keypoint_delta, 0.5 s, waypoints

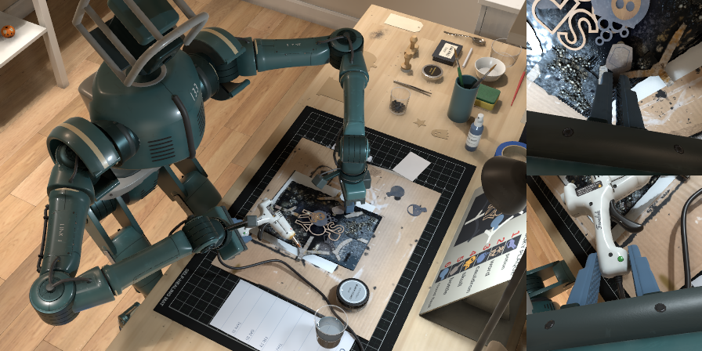R -55 1252 953, 37 72 58, 47 39 -79, 32. L 207 1306 1073, 4 100 3, -12 -2 99, 6. Base. Camera 1345, 0 74 67, 100 0 0

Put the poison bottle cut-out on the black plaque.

R499500500517512475487487525 L497510499507499495505499507 B500500500
